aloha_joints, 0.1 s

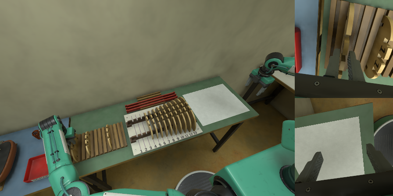R joints 132 71 -124 113 -76 91 -52, 493 -410 981, 0 0 -100, -100 1 0, 82. L joints 100 71 -105 55 95 -88 -18, 567 749 890, 0 0 -100, -1 -100 0, 16. Torso joints 529. Base. Camera 106 392 1646, 63 -17 -76, -31 -95 -5
[1.753, 1.241, -1.826, 0.956, 1.667, -1.535, -0.307, 0.14, 2.305, 1.237, -2.164, 1.966, -1.323, 1.589, -0.900, 0.75, 0.529, 0.000, 0.000, 0.000]

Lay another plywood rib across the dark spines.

[1.736, 1.245, -1.825, 0.963, 1.670, -1.518, -0.304, 0.14, 2.306, 1.238, -2.164, 1.966, -1.323, 1.589, -0.900, 0.75, 0.529, 0.000, 0.000, 0.000]
